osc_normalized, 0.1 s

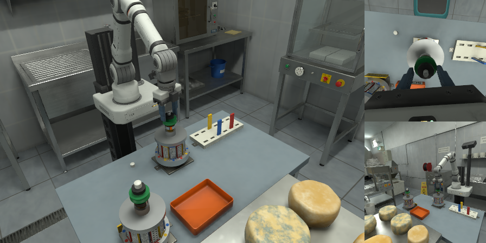R 549 -63 242, -1 1 -100, -14 99 1, 56. Base. Camera 1273 -573 777, -66 52 -54, 64 77 -4

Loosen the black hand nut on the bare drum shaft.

[-0.004, 0.000, -0.004, 0.003, -0.001, 0.042, 0.69, 0.000, 0.000, 0.000]
